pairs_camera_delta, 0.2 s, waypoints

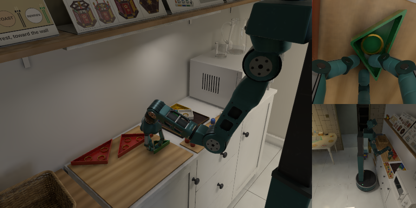R -15 201 1194, 8 88 46, 51 36 -78, 17, tips 0 -17 152, 15 8 153, -15 9 153. Base. Camera 1568, -4 -88 -47

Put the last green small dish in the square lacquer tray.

position x=+0 y=+1 z=+0 rotation rx=+0.0 ry=+0.0 rz=+0.1 grip=+1 index index_x=+0 index_y=+0 index_z=+0 middle middle_x=+0 middle_y=+0 middle_z=+0
